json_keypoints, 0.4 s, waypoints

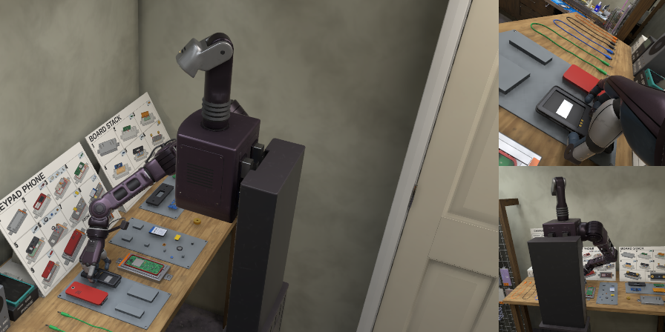R 372 21 867, -24 0 -97, -1 100 0, 33, tips 13 8 93, 13 70 93, 5 36 63, -9 34 55, -18 33 50. Base. Camera -373 1086 2077, 25 -81 -53, -93 -34 9
{"arm": {"points": [401.6, 21.6, 983.1, 372.7, -4.9, 866.7, 371.9, 47.6, 866.8], "thumb": [12.5, 7.8, 92.7], "index": [12.6, 69.8, 92.9], "middle": [5.2, 36.1, 62.5], "ring": [-8.5, 34.0, 55.4], "little": [-18.2, 33.1, 49.5]}, "base": [0.0, 0.0, 0.000]}

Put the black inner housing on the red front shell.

{"arm": {"points": [401.7, 21.6, 983.2, 372.7, 5.7, 866.8, 372.2, 36.9, 866.8], "thumb": [13.2, 16.2, 89.9], "index": [13.4, 61.5, 90.4], "middle": [5.2, 36.1, 60.5], "ring": [-8.5, 34.0, 53.4], "little": [-17.4, 33.2, 49.2]}}
